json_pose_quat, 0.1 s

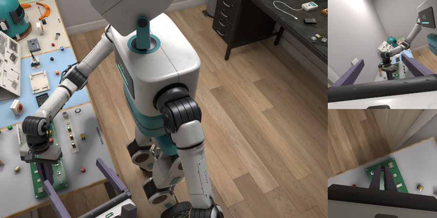R 508 93 833, 17 29 -94, 87 -49 0, 11. L 368 291 1171, 29 -95 -7, -91 -26 -32, 128. Base. Camera 294 647 1814, -26 -57 -78, -92 40 2
{"right": {"position": [0.508, 0.093, 0.833], "rotation": [0.085, -0.851, -0.496, -0.149], "gripper": 0.011}, "left": {"position": [0.368, 0.291, 1.171], "rotation": [0.313, 0.510, -0.524, 0.606], "gripper": 0.128}, "base": [0.000, 0.000, 0.000]}

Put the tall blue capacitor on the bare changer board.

{"right": {"position": [0.508, 0.093, 0.828], "rotation": [0.087, -0.851, -0.496, -0.151], "gripper": 0.000}, "left": {"rotation": [0.312, 0.511, -0.524, 0.606]}}
